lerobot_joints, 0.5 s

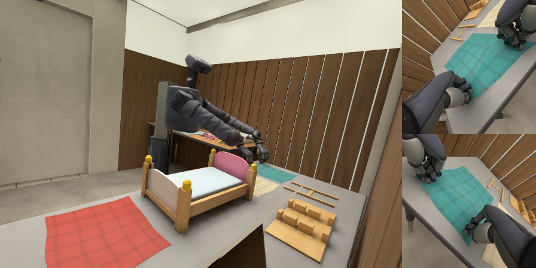R joints 62 -4 -93 85 28 -101 110, 478 100 16, 0 0 -100, 93 -37 0, 0, tips 10 55 119, 21 44 123, 5 65 123, -13 53 121, -28 55 109. L joints 65 51 -84 81 97 -41 -33, 592 243 16, 0 0 -100, -61 79 0, 0, tips 15 -54 122, 22 -60 125, 4 -49 123, -13 -52 122, -28 -54 109. Torso joints 668. Base. Camera 376 -1168 390, -18 97 -16, 97 20 13
{"right_j1.pos": 62.3, "right_j2.pos": -3.8, "right_j3.pos": -92.7, "right_j4.pos": 85.3, "right_j5.pos": 27.8, "right_j6.pos": -101.1, "right_j7.pos": 109.8, "right_grip.pos": 0, "right_thumb_x.pos": 10.3, "right_thumb_y.pos": 54.5, "right_thumb_z.pos": 119.4, "right_index_x.pos": 20.6, "right_index_y.pos": 43.9, "right_index_z.pos": 123.4, "right_middle_x.pos": 4.5, "right_middle_y.pos": 64.5, "right_middle_z.pos": 123.4, "right_ring_x.pos": -12.8, "right_ring_y.pos": 53.1, "right_ring_z.pos": 121.3, "right_little_x.pos": -27.9, "right_little_y.pos": 54.9, "right_little_z.pos": 109.4, "left_j1.pos": 65.3, "left_j2.pos": 51.1, "left_j3.pos": -83.7, "left_j4.pos": 80.6, "left_j5.pos": 96.5, "left_j6.pos": -41.3, "left_j7.pos": -32.7, "left_grip.pos": 0, "left_thumb_x.pos": 15.2, "left_thumb_y.pos": -54.1, "left_thumb_z.pos": 121.8, "left_index_x.pos": 21.5, "left_index_y.pos": -60.3, "left_index_z.pos": 125.1, "left_middle_x.pos": 3.8, "left_middle_y.pos": -48.7, "left_middle_z.pos": 123.4, "left_ring_x.pos": -12.7, "left_ring_y.pos": -51.6, "left_ring_z.pos": 121.8, "left_little_x.pos": -28.1, "left_little_y.pos": -53.8, "left_little_z.pos": 109.2, "t1.pos": 668.4, "forward.pos": 0.0, "left.pos": 0.0, "turn_left.pos": 0.0}

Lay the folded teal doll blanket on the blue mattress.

{"right_j1.pos": 63.3, "right_j2.pos": -3.7, "right_j3.pos": -91.3, "right_j4.pos": 86.7, "right_j5.pos": 28.6, "right_j6.pos": -102.9, "right_j7.pos": 109.2, "right_grip.pos": 0, "right_thumb_x.pos": 14.8, "right_thumb_y.pos": 50.2, "right_thumb_z.pos": 122.9, "right_index_x.pos": 21.5, "right_index_y.pos": 46.6, "right_index_z.pos": 122.9, "right_middle_x.pos": 4.4, "right_middle_y.pos": 68.3, "right_middle_z.pos": 124.9, "right_ring_x.pos": -12.8, "right_ring_y.pos": 53.0, "right_ring_z.pos": 121.3, "right_little_x.pos": -27.9, "right_little_y.pos": 54.9, "right_little_z.pos": 109.4, "left_j1.pos": 66.6, "left_j2.pos": 51.9, "left_j3.pos": -83.3, "left_j4.pos": 82.1, "left_j5.pos": 96.1, "left_j6.pos": -42.8, "left_j7.pos": -31.3, "left_grip.pos": 0, "left_thumb_x.pos": 18.2, "left_thumb_y.pos": -75.7, "left_thumb_z.pos": 109.9, "left_index_x.pos": 19.8, "left_index_y.pos": -45.7, "left_index_z.pos": 119.1, "left_middle_x.pos": 4.7, "left_middle_y.pos": -43.8, "left_middle_z.pos": 120.8, "left_ring_x.pos": -12.7, "left_ring_y.pos": -51.6, "left_ring_z.pos": 121.8, "left_little_x.pos": -28.0, "left_little_y.pos": -53.7, "left_little_z.pos": 109.2, "t1.pos": 668.4, "forward.pos": 0.1, "left.pos": 0.0, "turn_left.pos": 0.0}
